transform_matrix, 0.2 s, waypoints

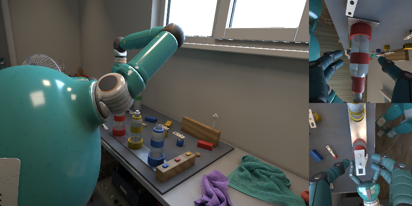R 389 -155 257, -4 -2 -100, -71 71 2, 45, tips 0 -32 145, 12 30 147, -12 30 146. L 424 -109 128, -48 -69 -54, 82 -57 -1, 76, tips 0 47 145, 12 -46 147, -12 -45 147. Base. Camera -514 -393 510, 95 6 -31, 9 -99 8
right matrix: -0.708 -0.705 -0.044 0.389 -0.705 0.709 -0.015 -0.155 0.042 0.020 -0.999 0.257; gripper: 0.045; thumb: 0.000 -0.032 0.145; index: 0.012 0.030 0.147; middle: -0.012 0.030 0.146
left matrix: 0.301 0.823 -0.482 0.424 0.445 -0.568 -0.693 -0.109 -0.843 -0.006 -0.537 0.128; gripper: 0.076; thumb: 0.000 0.047 0.145; index: 0.012 -0.046 0.147; middle: -0.012 -0.045 0.147
base: 0.000 0.000 0.000

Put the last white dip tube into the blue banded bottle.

right matrix: -0.711 -0.701 -0.048 0.390 -0.701 0.713 -0.017 -0.184 0.046 0.021 -0.999 0.277; gripper: 0.032; thumb: 0.000 -0.026 0.145; index: 0.012 0.024 0.147; middle: -0.012 0.025 0.146
left matrix: 0.302 0.822 -0.482 0.424 0.447 -0.569 -0.690 -0.109 -0.842 -0.007 -0.540 0.127; middle: -0.012 -0.046 0.147
